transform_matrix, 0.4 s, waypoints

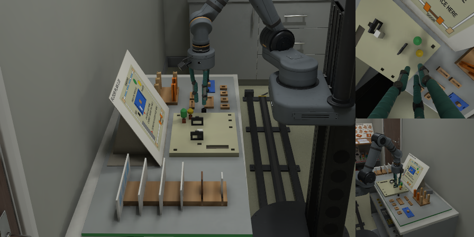R 410 -18 105, 0 2 -100, 100 -10 -1, 27. Base. Camera 334 1670 958, 9 -87 -48, -100 -8 -4
matrix: 0.099 0.995 -0.005 0.410 0.995 -0.099 0.017 -0.018 0.016 -0.006 -1.000 0.105; gripper: 0.027
base: 0.000 0.000 0.000

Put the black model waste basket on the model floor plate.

matrix: 0.595 0.804 0.000 0.410 0.804 -0.595 0.007 -0.074 0.006 -0.004 -1.000 0.082
